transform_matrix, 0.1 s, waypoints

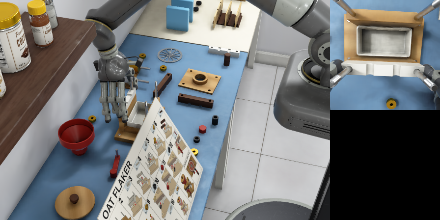R 644 83 112, -25 -1 -97, -9 100 1, 122, tips 0 -76 176, 30 94 176, 0 69 178, -30 95 176. Base. Camera 89 1090 1098, 28 -68 -67, -93 -38 -1
matrix: -0.964 -0.094 -0.251 0.644 -0.094 0.995 -0.011 0.083 0.251 0.013 -0.968 0.112; gripper: 0.122; thumb: 0.000 -0.076 0.176; index: 0.030 0.094 0.176; middle: 0.000 0.069 0.178; ring: -0.030 0.095 0.176
base: 0.000 0.000 0.000

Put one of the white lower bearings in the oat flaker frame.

matrix: -0.966 -0.096 -0.241 0.645 -0.096 0.995 -0.011 0.083 0.241 0.013 -0.970 0.111; gripper: 0.125; thumb: 0.000 -0.079 0.176; middle: 0.000 0.071 0.178
